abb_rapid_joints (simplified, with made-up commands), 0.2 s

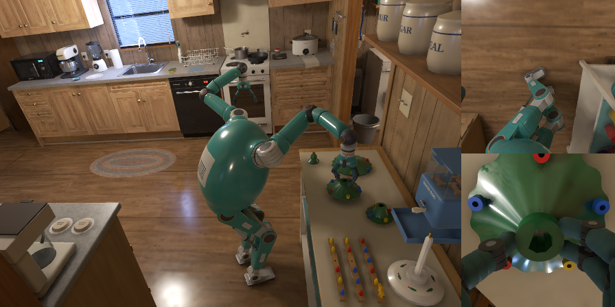R joints 140 2 102 122 72 89 138, 380 -407 98, 0 0 -100, 62 -78 0, 33, tips 0 -26 145, 12 25 146, -12 24 147. L joints 118 142 -66 113 -63 113 -22, 238 524 210, 0 0 -100, 89 -46 0, 126, tips 0 75 145, 12 -74 147, -12 -74 147. Torso joints 376. Base. Camera -386 -1330 1000, 21 83 -53, 94 -31 -12
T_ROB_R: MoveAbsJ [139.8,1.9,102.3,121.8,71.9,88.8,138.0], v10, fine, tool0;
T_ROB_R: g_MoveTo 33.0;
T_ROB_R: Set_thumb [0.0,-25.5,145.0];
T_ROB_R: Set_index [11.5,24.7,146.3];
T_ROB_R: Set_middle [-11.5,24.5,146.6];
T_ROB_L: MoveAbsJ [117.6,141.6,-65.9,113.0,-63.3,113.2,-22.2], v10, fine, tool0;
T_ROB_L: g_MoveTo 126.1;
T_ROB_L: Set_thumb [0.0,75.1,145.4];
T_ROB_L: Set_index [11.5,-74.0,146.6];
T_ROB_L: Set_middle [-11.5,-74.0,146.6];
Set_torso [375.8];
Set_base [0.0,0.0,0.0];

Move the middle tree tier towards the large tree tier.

T_ROB_R: MoveAbsJ [140.2,-3.0,103.8,120.3,73.0,90.0,144.3], v200, fine, tool0;
T_ROB_R: g_MoveTo 18.4;
T_ROB_R: Set_thumb [0.0,-3.3,136.5];
T_ROB_R: Set_index [11.5,7.9,141.4];
T_ROB_R: Set_middle [-11.5,6.2,141.0];
T_ROB_L: MoveAbsJ [117.7,141.6,-65.8,113.0,-63.2,113.3,-22.2], v10, fine, tool0;
Set_base [0.1,-0.2,0.0];
